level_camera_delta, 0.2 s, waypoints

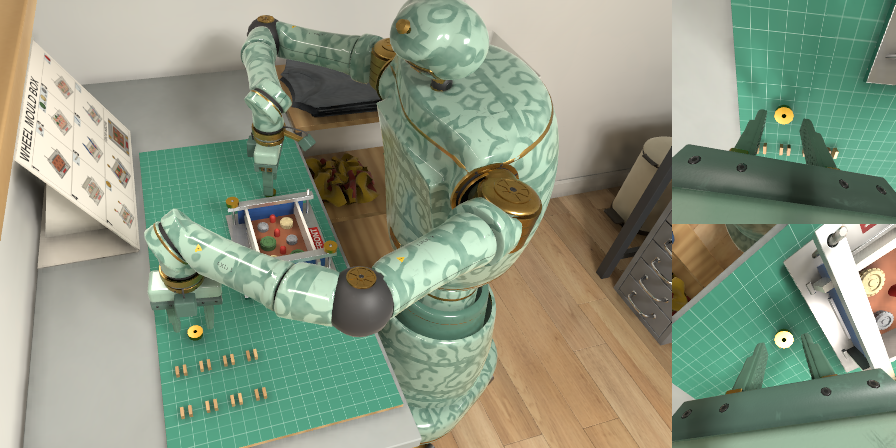R -95 817 949, 0 100 0, -6 0 -100, 45. L -197 818 568, 0 100 0, 99 0 16, 45. Base. Camera 867, 4 70 71, 100 -6 0

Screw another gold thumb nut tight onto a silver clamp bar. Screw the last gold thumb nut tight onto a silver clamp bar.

R500507500500499500500 L500506501500500500500 B500500500
